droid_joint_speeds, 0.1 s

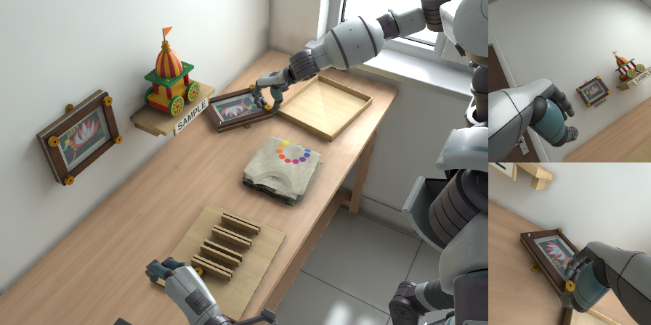R joints 98 60 -103 98 36 -47 75, 771 -371 51, 6 -1 -100, 99 -16 6, 36, tips 22 30 153, 34 86 154, 9 87 155. L joints 122 112 -130 129 -81 -20 150, 534 472 247, 75 -15 -64, -63 13 -77, 24, tips 21 -35 153, 30 -80 155, 6 -80 155. Torso joints 490. Base. Camera 115 820 1112, 38 -60 -71, -85 -53 -1

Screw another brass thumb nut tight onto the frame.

[0.00, 0.01, 0.00, 0.01, -0.01, 0.00, 0.00, 0.74, 0.001, 0.029, 0.000, 0.000, -0.030, 0.000, 0.000, -0.034, 0.000, 0.00, 0.00, 0.00, 0.00, 0.00, 0.00, 0.00, 0.80, 0.000, 0.000, 0.000, 0.000, 0.000, 0.000, 0.000, 0.000, 0.000, 0.000, 0.000, 0.000, 0.00]
